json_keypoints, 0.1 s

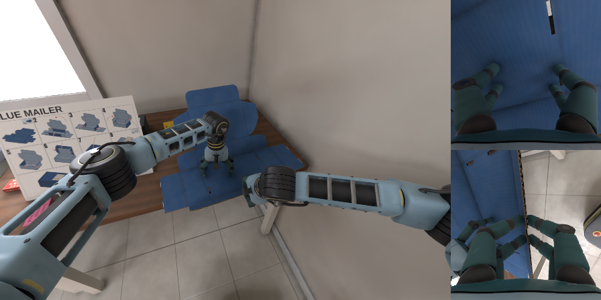R 469 -56 826, 50 17 -85, -80 -28 -53, 0, tips 18 -9 127, 19 6 127, -19 9 128, -19 -6 126. L 573 69 796, 0 0 -100, -9 100 0, 80, tips 19 48 131, 19 -48 131, -19 -48 131, -19 48 131. Base. Head 4 42. Camera 133 5 1310, 74 5 -67, 7 -100 0
{"right": {"points": [409.6, -76.2, 928.0, 477.4, -52.9, 831.2, 461.4, -58.5, 820.7], "thumb": [18.4, -9.3, 127.0], "index": [18.6, 6.2, 126.6], "middle": [-18.6, 8.8, 127.9], "ring": [-18.6, -5.9, 126.4]}, "left": {"points": [573.5, 68.4, 916.1, 568.6, 118.4, 796.2, 577.7, 18.7, 796.1], "thumb": [18.6, 48.3, 130.9], "index": [18.6, -48.0, 130.8], "middle": [-18.6, -48.1, 130.7], "ring": [-18.6, 48.1, 130.8]}, "base": [0.0, 0.0, 0.000], "head": [0.070, 0.737]}

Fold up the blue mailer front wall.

{"right": {"points": [422.6, -76.0, 937.0, 484.6, -49.9, 837.2, 468.5, -56.6, 827.4], "thumb": [18.4, -4.4, 125.1], "index": [18.6, -3.3, 121.1], "middle": [-18.6, -3.0, 121.8], "ring": [-18.6, 4.0, 120.5]}, "left": {"points": [574.6, 67.5, 905.0, 568.9, 119.6, 786.0, 578.8, 20.0, 784.0], "thumb": [19.1, 48.1, 131.0], "index": [18.6, -48.2, 131.5], "middle": [-18.6, -48.6, 131.1], "ring": [-18.6, 48.3, 131.4]}, "base": [0.0, -0.1, 0.000]}
